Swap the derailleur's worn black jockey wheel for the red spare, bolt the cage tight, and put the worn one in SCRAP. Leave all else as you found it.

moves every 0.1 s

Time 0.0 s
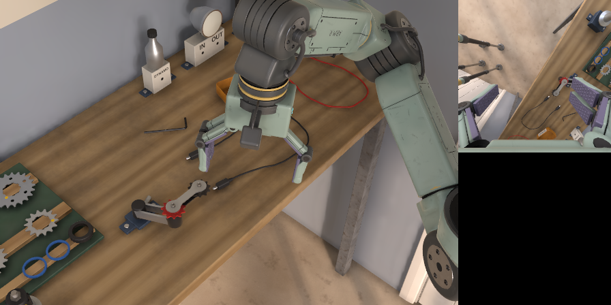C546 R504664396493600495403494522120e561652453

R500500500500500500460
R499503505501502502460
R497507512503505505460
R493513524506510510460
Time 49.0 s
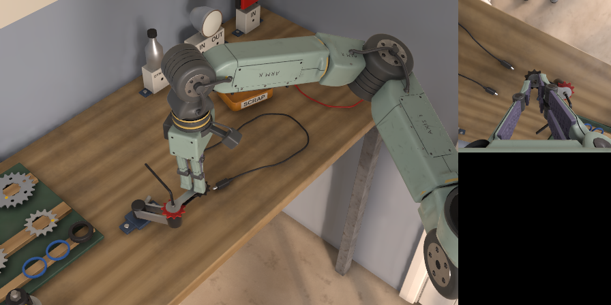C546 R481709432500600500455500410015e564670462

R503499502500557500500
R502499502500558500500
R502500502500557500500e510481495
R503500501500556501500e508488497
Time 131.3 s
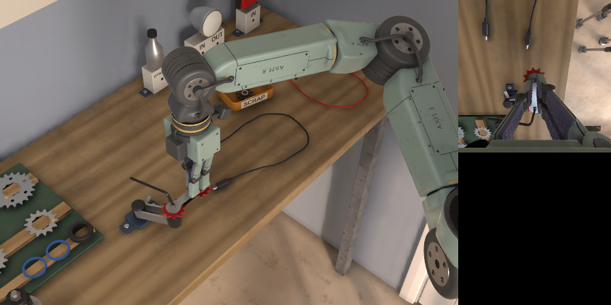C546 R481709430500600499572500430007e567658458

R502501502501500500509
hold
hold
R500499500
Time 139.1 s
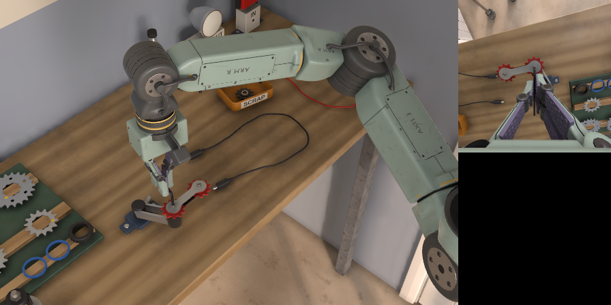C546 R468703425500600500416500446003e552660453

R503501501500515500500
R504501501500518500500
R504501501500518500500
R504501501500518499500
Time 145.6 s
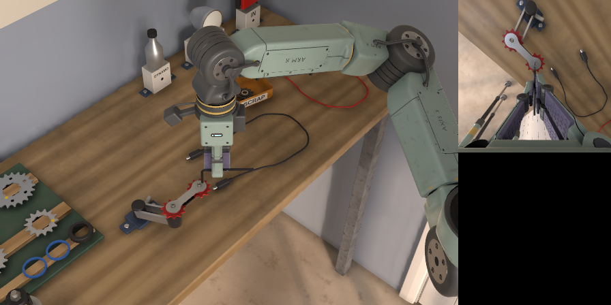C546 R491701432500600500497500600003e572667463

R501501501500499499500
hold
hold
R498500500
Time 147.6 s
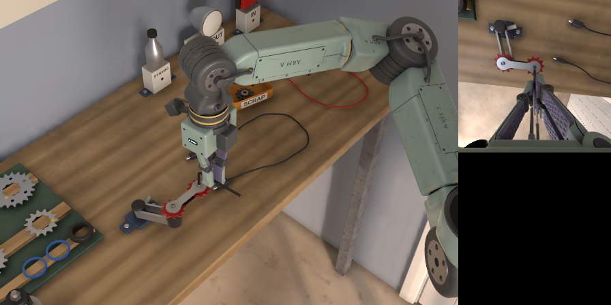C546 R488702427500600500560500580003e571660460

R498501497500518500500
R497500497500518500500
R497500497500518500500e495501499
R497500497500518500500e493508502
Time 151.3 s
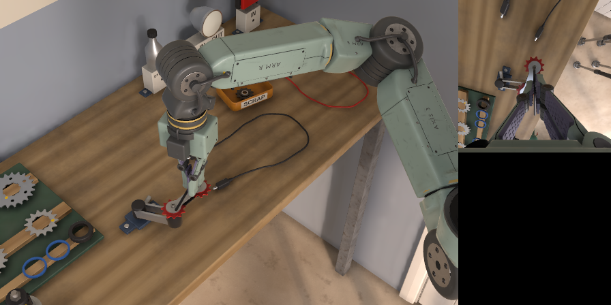C546 R480703425500600500592500461003e563658457

R503501498500488500500
R503501499500490500500
hold
hold
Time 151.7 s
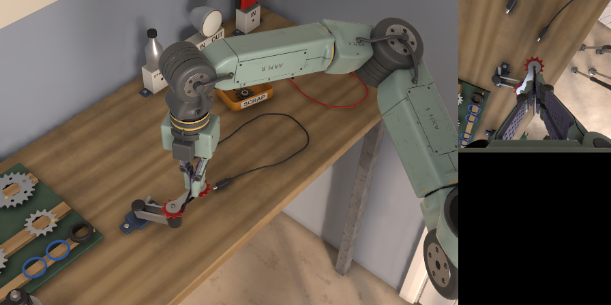C546 R481703425500600500596500471003e564659458

hold
R499500500500508500500
R497500501500515500500
R496500501500517500500
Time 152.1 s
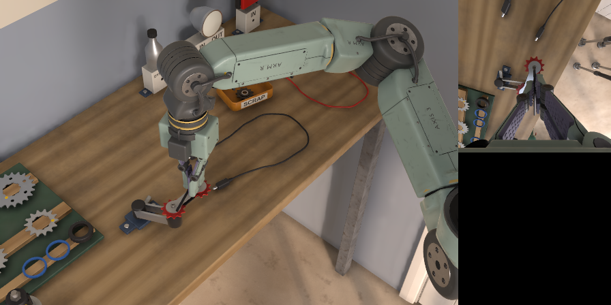C546 R480703425500600500591500460003e564658457

R496500501500519500500
R496500502500520500500
R497500502500519500500
R498500501501513500500
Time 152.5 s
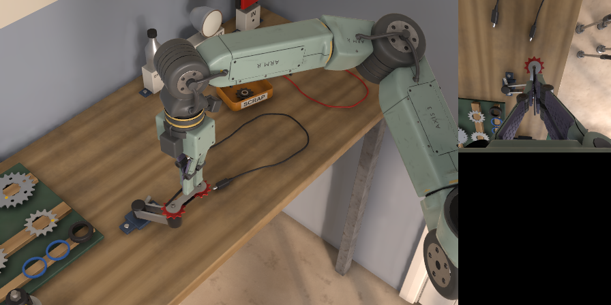C546 R479703426499600499579500439003e564655456

hold
hold
R501500499500495499500e498504502
R503500498500488499500
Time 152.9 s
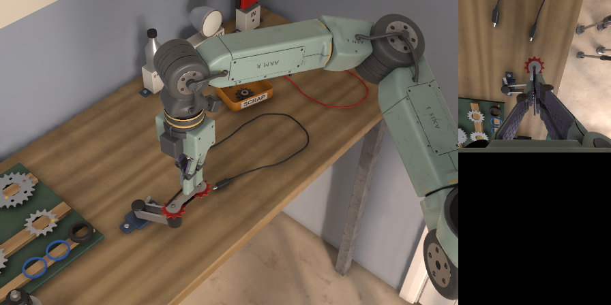C546 R479703426500600499582500443003e563656456

R502499498501491500500
R501496499
R500489501
R500484505502501502500
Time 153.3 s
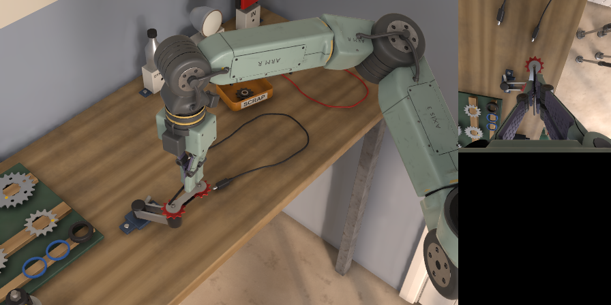C546 R479700426499600501585501448003e563655456

R498486516507504506500e507502503
R497490528511508510500e513506507
R496498538514511514500e520508510
R495501544517512517500e524511512
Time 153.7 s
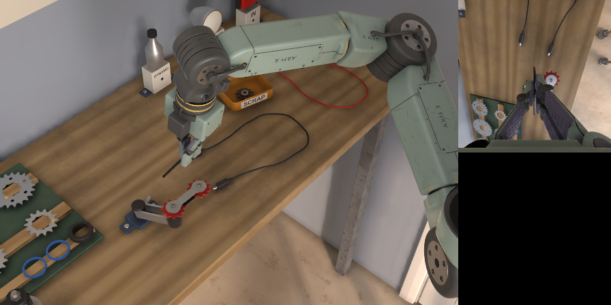C546 R478697439483597520576525440003e569657458

R493502548516513517500e520518513
R492502550512513514500e514520512
R490504552508513509500e506514507
R489506551504513504500
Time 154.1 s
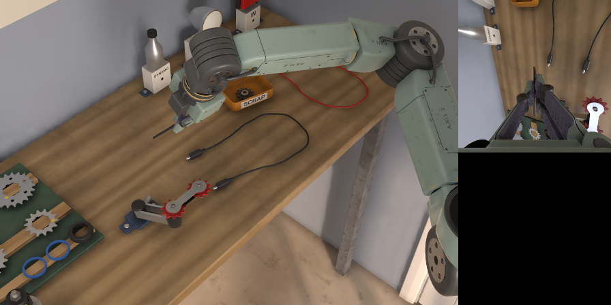C546 R474698462473588539556547432003e575664463

R489516548501512500500
R490528543499511498500
R490537538499510498500
R491540534499509498500
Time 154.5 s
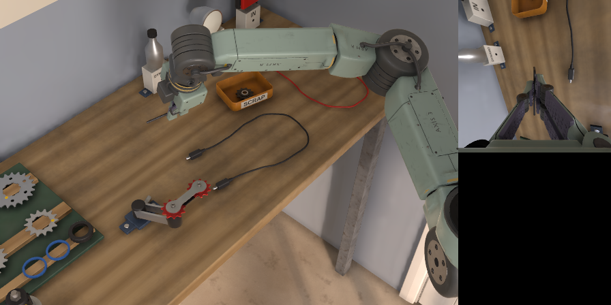C546 R470710480482589541546545423003e570669464

R493536527499507498500
R495531520500505498500
R497523510
R499515502
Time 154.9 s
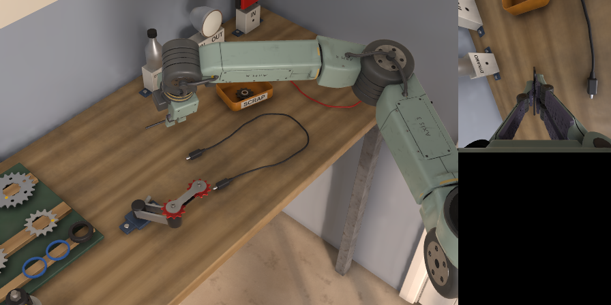C546 R468722487487590542542544420003e566675464

R501509500
R501506500499500500510
R500503499499500500508
hold
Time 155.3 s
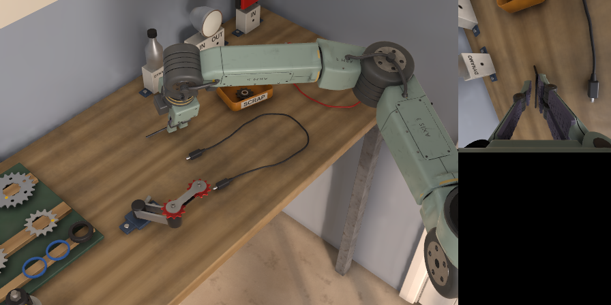C546 R468724487487590542542543420014e566677465

hold
hold
hold
R500498499
R501495496
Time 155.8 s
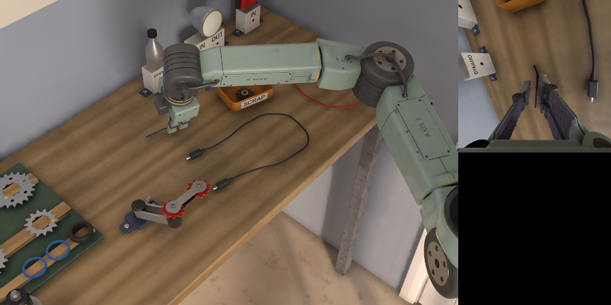C546 R468724487487590541542543420014e566677465

R502489493501498499500
R503482491501496498540
R504472490501491496540
R504464490502487495540
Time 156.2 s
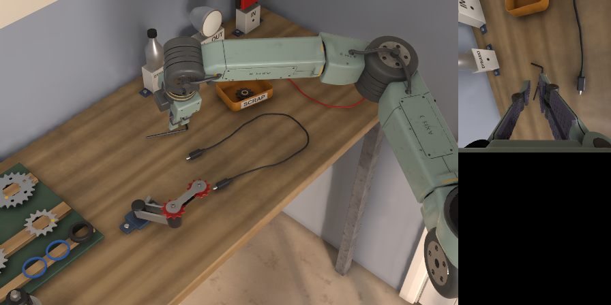C546 R469716483486590542549543424019e567672464

R506461490503485496537
R509461488503485499500
R512460486504485502500
R514462486505485504500
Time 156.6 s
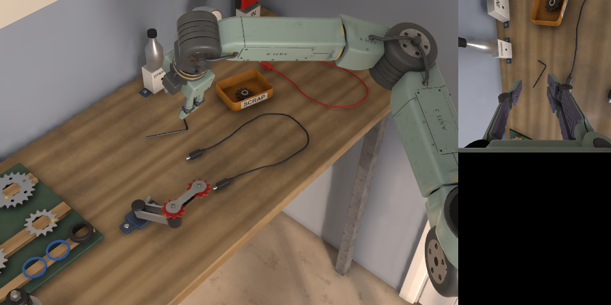C546 R472701478480588542564544437048e574664462

R512470489504488503500
R508480493503493502500
R503491496501497501500
hold
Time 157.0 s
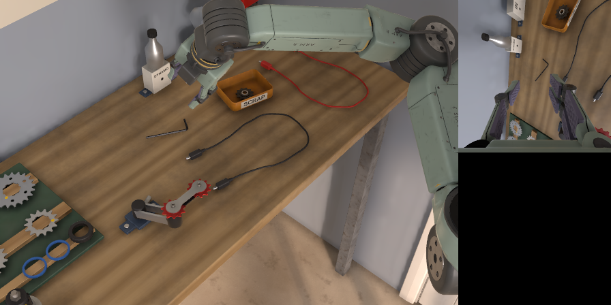C546 R477689474470585544571551450056e581661462

R500500500500500500500
hold
hold
hold
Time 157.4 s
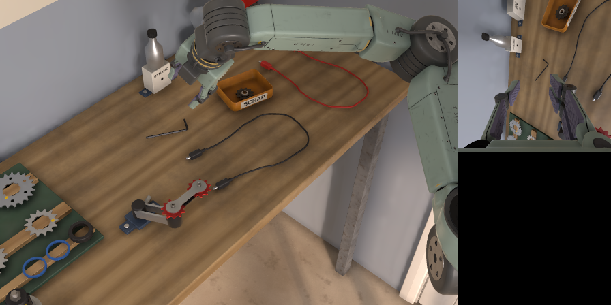C546 R477689474470585544571551451056e582661462

hold
hold
hold
hold
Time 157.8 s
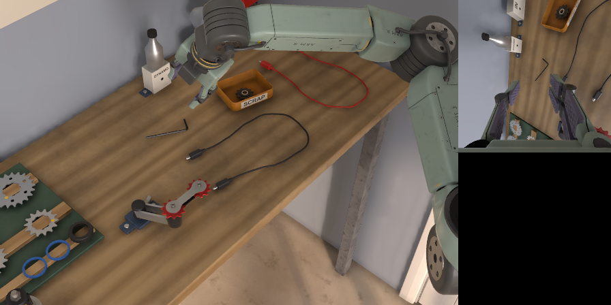C546 R477689474470585544571551451056e581661462

done
